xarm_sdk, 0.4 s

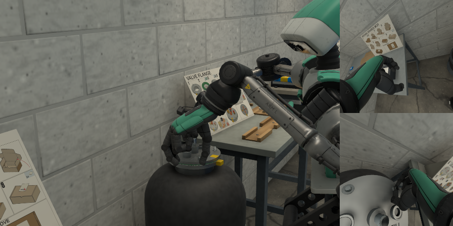R 534 -245 29, 0 1 -100, 74 -67 -1, 4, tips 18 33 106, 18 61 108, 6 44 65, -10 41 58, -21 41 53. L 339 399 231, 0 -1 -100, -99 -17 0, 44, tips 15 -17 125, 24 -76 125, 6 -77 125, -10 -40 66, -22 -39 60. Base. Camera 91 1214 567, 33 -91 -26, -94 -33 -3
right.set_servo_cartesian([534.5, -245.4, 29.2, -179.6, -0.5, 47.9])
right.set_gripper_position(38)
right.move_thumb(17.5, 33.2, 106.2)
right.move_index(17.9, 60.9, 108.2)
right.move_middle(6.2, 44.0, 65.3)
right.move_ring(-9.6, 41.2, 58.0)
right.move_little(-21.3, 40.5, 52.9)
left.set_servo_cartesian([338.7, 399.5, 231.5, 179.7, -0.4, -80.2])
left.set_gripper_position(391)
left.move_thumb(15.1, -17.2, 124.5)
left.move_index(23.8, -76.1, 125.4)
left.move_middle(6.4, -76.7, 125.4)
left.move_ring(-9.6, -40.4, 66.4)
left.move_little(-21.7, -39.5, 59.6)
base.move(0.0, 0.0, 0.0)

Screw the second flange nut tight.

right.set_servo_cartesian([534.5, -245.0, 27.8, -180.0, -0.4, -3.7])
right.set_gripper_position(2)
right.move_thumb(18.2, 39.0, 103.8)
right.move_index(18.8, 54.9, 105.4)
right.move_middle(6.2, 45.0, 62.7)
right.move_ring(-10.6, 42.4, 55.6)
right.move_little(-21.4, 41.7, 50.5)
left.set_servo_cartesian([339.1, 399.2, 231.4, 179.7, -0.4, -80.2])
left.move_thumb(15.1, -17.3, 124.5)
left.move_ring(-9.6, -40.4, 66.5)
left.move_little(-21.3, -39.5, 58.9)
base.move(0.1, 0.0, 0.0)
